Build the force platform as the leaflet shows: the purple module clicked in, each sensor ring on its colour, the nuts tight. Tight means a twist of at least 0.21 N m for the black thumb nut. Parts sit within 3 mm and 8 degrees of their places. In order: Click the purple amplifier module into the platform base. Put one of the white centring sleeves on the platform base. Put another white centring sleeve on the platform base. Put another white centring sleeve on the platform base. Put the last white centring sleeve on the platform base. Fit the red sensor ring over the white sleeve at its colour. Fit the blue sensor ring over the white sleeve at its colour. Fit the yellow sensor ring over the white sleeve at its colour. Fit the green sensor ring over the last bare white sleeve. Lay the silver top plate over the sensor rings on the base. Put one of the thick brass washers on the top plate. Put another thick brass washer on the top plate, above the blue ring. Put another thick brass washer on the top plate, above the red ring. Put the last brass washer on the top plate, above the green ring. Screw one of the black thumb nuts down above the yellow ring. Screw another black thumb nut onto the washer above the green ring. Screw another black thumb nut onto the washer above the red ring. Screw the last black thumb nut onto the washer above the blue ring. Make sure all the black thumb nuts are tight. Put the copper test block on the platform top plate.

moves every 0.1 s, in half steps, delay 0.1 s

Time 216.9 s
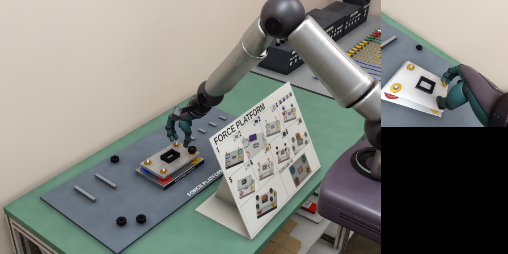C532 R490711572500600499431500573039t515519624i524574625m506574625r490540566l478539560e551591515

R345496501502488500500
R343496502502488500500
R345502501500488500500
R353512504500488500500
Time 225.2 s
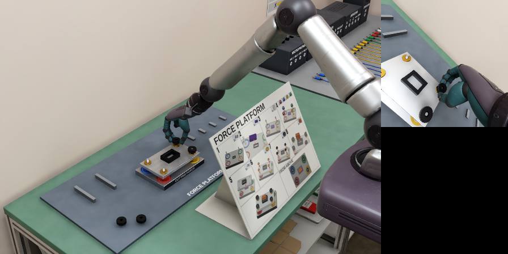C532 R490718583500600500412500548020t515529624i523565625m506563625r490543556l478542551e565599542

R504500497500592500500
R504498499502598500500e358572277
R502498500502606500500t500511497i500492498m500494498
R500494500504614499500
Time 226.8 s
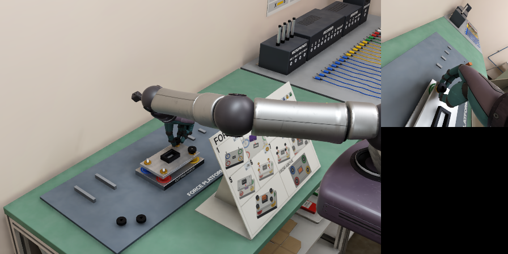C532 R490718582501600500561499579019t512530624i524565625m506562625r490543556l478542551e528640492

R506494527t499500500i500501500m500501500
R507494535t499498500i500503500m500503500
R509496535t501498499i501506500m500506500
R510498531t504499499i500507500m500510500r500499502l500499501
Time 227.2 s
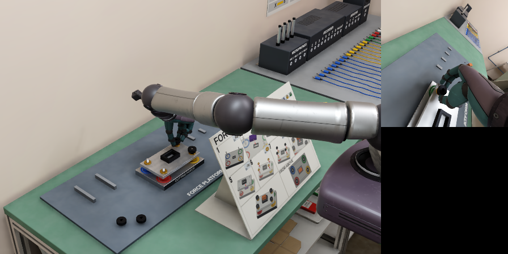C532 R490718584501600500561499579024t510524624i524565625m506562625r490543556l478542551e528640494

R510498525t507503499r500498506l501498505
R509498523t508507499r500499504l500499504
R511498521t507510499r500497504l501498504
R513498518t504512499r500498504l501499505
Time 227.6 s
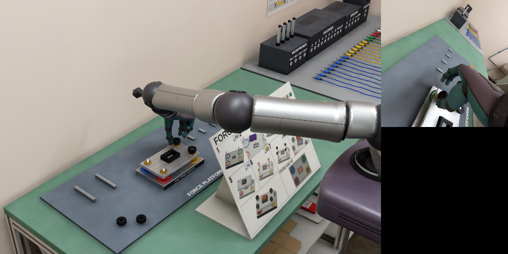C532 R490718588501600500561500579045t515513624i524572625m506572625r490541560l478540554e528641497

R514498516t501512499m501500500l501499504
R516498514t498512499
R518500512t496510499r500501502l500500501
R519500507t494507499
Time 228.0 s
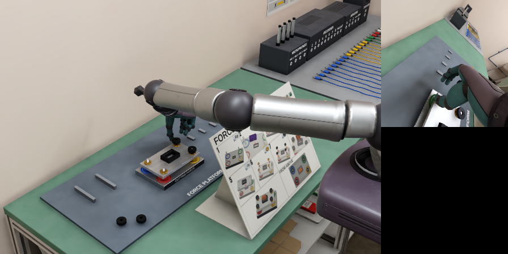C532 R491718591500600500562499579036t521521624i524573625m506572625r490539564l479539559e529641499

R521500505t493504500
R518500501t494499500
R518500499t494497501
R518500498t496494501
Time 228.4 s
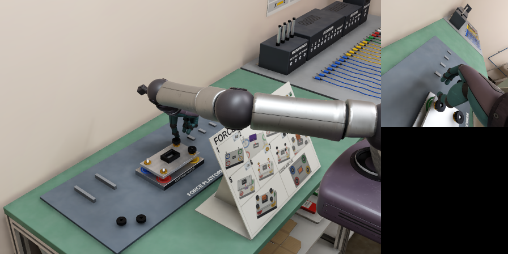C532 R494718592501600500562499579029t517529623i524573625m507572625r490540565l478539559e529640499

R515500494t496493501
R515502492t496492501
R512502488t496491501
R512502486t496490501
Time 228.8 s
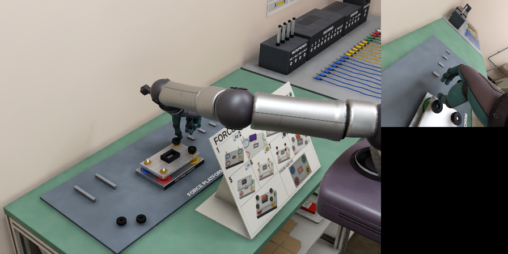C532 R496718592501600500562499579030t515527624i524573625m507572625r490540566l479539559e528639497

R510502484498500500500t497490501
R506502483t497489500
R501502482t498488500
R498500482t500488500
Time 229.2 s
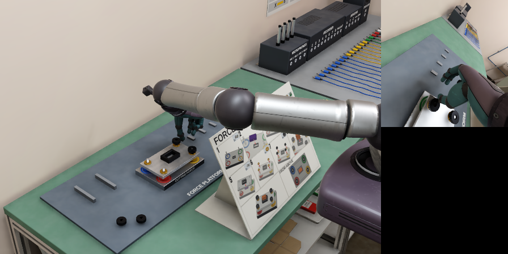C532 R498718590501600500562500578033t513525624i524573625m507572625r490540566l479539559e528638495

R496500482t501488501
R494500483t503489501
R492500485t505490501
R490500487t506492501
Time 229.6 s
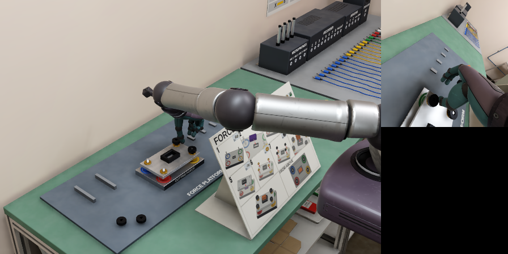C532 R498718588501600500562500579038t510519624i524573625m507572625r490540566l478539559e528638493

R488500489t507494501e499514494
R487500492t508497501e500512498
R485500494t509500501
R486498498t508503501
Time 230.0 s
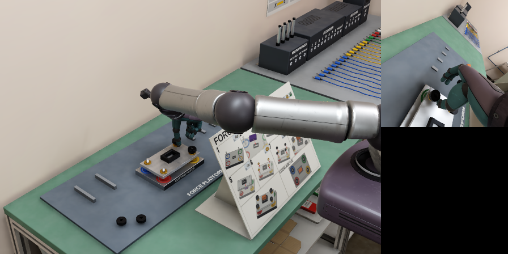C532 R496718585501600500562500579045t512513624i524573625m507572625r490540566l478539559e528639492

R488498502t507505501
R489498506t506507500
R489498508t506508500
R491498509t506509499
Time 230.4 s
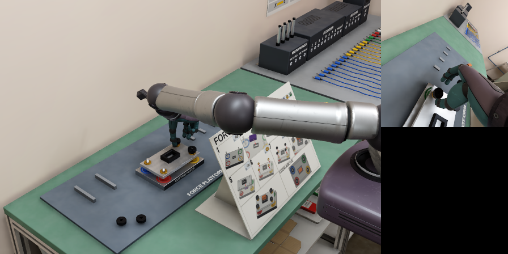C532 R494718585501600499561500579045t515513625i524573625m507572625r490540566l479539559e528639493

R492498513t505511499
R496498515t504511499
R499498518t502512498
R502498518t501512498
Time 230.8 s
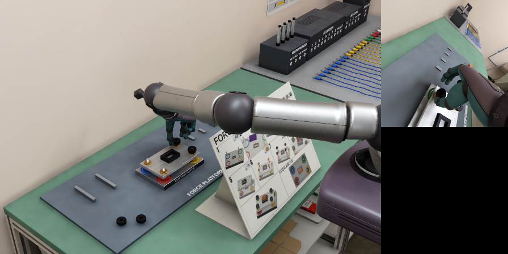C532 R491718586500600499561500579042t518515625i524573625m507572625r490540566l479539559e528640495

R504498518t499513498
R509498519t498512498
R511498519t496512498
R513498518t495511498
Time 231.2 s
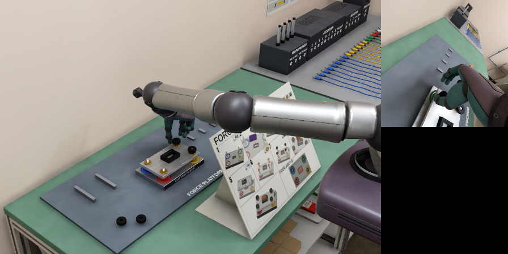C532 R490718588500600500562500579039t521519625i524573625m507572625r490540566l479539559e528641498

R514498516t493510498
R516498512t493505499
R518498510t492503499
R519498507t492501500
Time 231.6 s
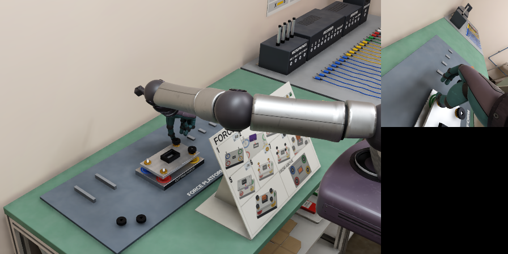C532 R491718590500600500562500579031t520526623i524573625m507572625r490540566l479539559e529641499

R519500505t491499500
R518500501t492496500
R518500499t493494501
R518500496t495492501
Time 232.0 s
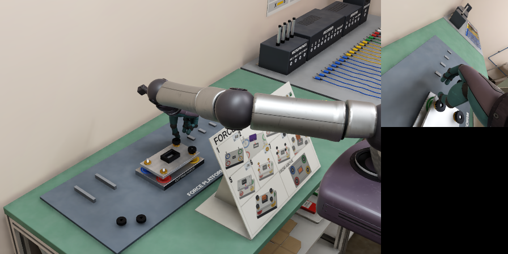C532 R493718592500600500562500578028t515529623i524573625m507572625r490540566l479539559e529641499

R515500494t496491501
R515502490t497491501
R512502488t497490501
R510502486t498490501
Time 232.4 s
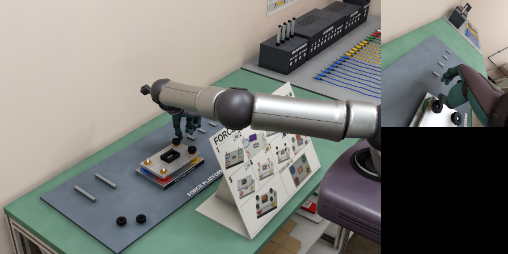C532 R496718592500600500562500578031t513526623i524573625m507572625r490540566l479539559e528640498

R508502485t498489501
R506502483t499488501
R503502481t500488501
R500502482t501488501
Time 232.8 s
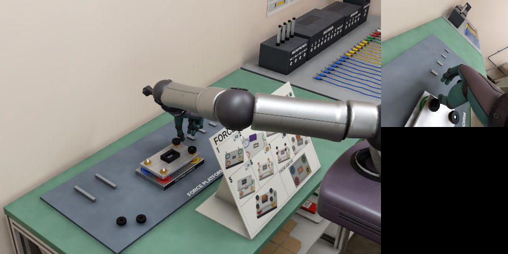C532 R498718590501600500562500578033t512525624i524573625m507572625r490540566l479539559e528639495

R496502482t502488501
R492500483t503488501
R490500483t504490501
R488500486t506492500
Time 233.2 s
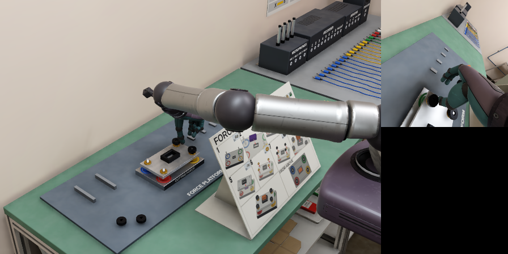C532 R498718588501600500562500579039t510519624i524573625m507572625r490540566l479539559e528638493

R486500490t507495500
R487500492t508498500
R487498496t508501500
R488498498t508503501
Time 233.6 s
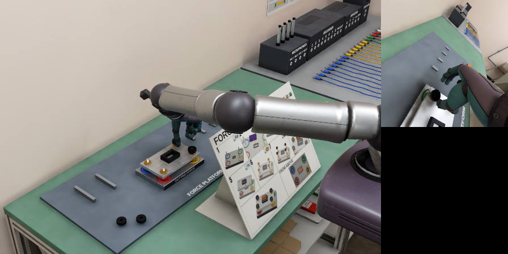C532 R496718585501600500562500579045t512512624i524573625m507572625r490540566l479539559e528638492

R486498502t507505500
R486498504t507507500
R489498508t506509500
R493498507t505510500
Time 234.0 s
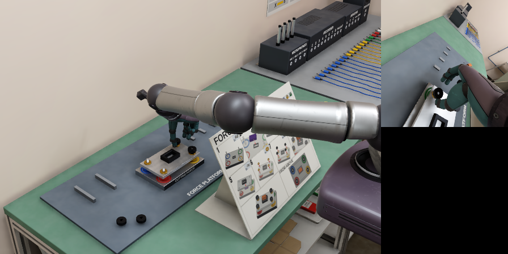C532 R494718585501600500561500579045t515512625i524573625m507572625r490540566l479539559e528639493

Rt504511500
Rt503511499
Rt503512499
Rt502513498
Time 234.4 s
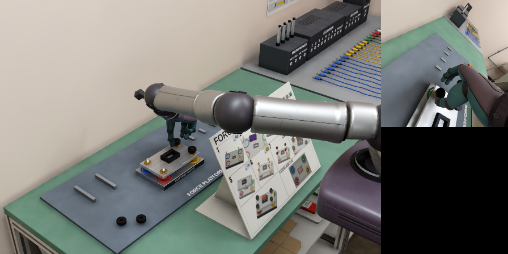C532 R492718585501600499561500579043t517515625i524573625m507572625r490540566l479539559e528640494

Rt502513498
Rt502514498
R503498510t502515498
R502498514t501515498
R500498518t501516497
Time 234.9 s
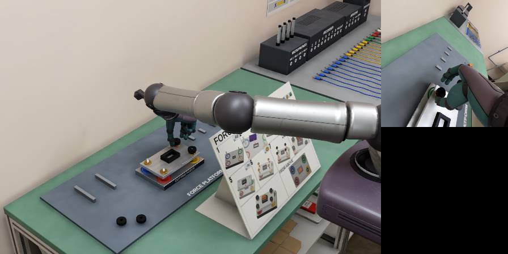C532 R492718585500600499561500579041t517516625i524573625m507572625r490540566l479539559e528640494

R501498522
R503498524t501517497
R509498523
R513498522t498516497
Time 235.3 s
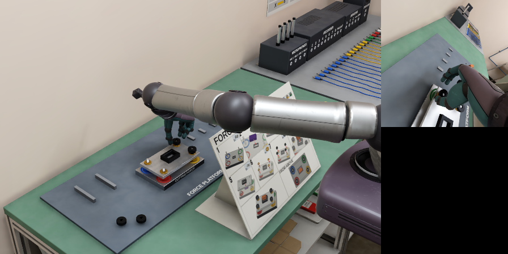C532 R490719587500600499561500579039t518519625i524573625m507572625r490540566l479539559e528641497

R515498520
R516498516t494508498
R516500514t493502499
R516500510t495497501
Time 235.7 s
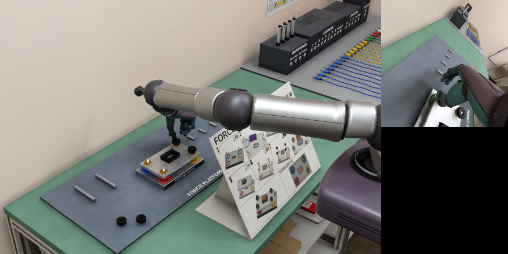C532 R492718590501600500562500578024t518533622i524573625m507572625r490540566l479539559e529641500

R517500508t496493501
R519498503t498492502
R518498501t498491502
R518500498t498490502
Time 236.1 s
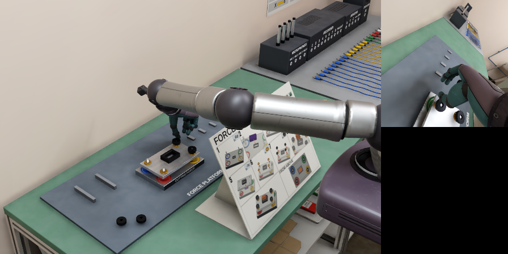C532 R494718592501600500562500578028t514530623i524573625m507572625r490540566l479539559e529640500

R519500493t498490501e498502484
R517502490t497490501
R514502486
R510500482t496490500
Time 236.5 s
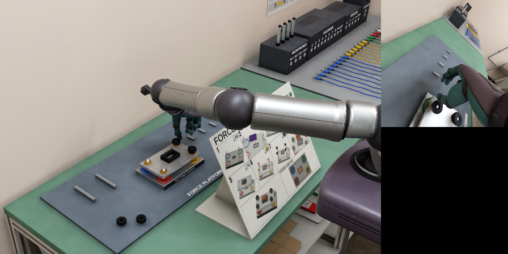C532 R496718592500600500562500578032t516525624i524573625m507572625r490540566l479539559e529640498

R507500481t496489500
R503500479t496488500
R499502480t498488501
R495502478t499488501
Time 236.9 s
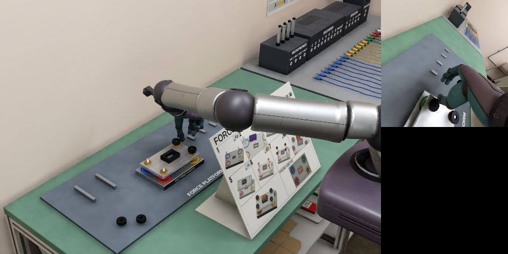C532 R498718590501600500562500578034t513524623i524573625m507572625r490540566l479539559e528639495

R491500481t502488501
R490500483t504489501
R488500486t505492501
R488500488t506496501
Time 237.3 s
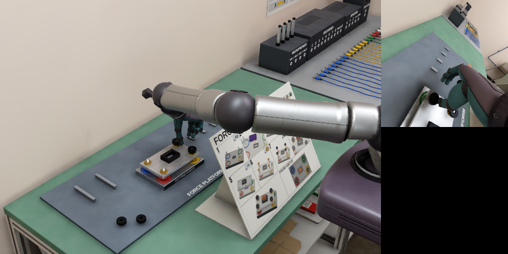C532 R497719587501600500562500579042t510516624i524573625m507572625r490540566l479539559e528639493

R489498491t507500501
R489498493t507503501
R492498497t505505500
R492498499t505506500
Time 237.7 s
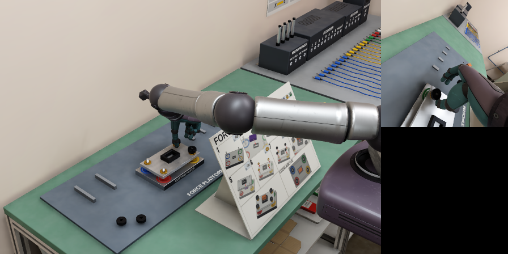C532 R495719585501600500562500579046t514512625i524573625m507572625r490540566l479539559e528639492

R492498501t505507500
R492498503t505507500
R493496505t506508500
R493496507t506509499
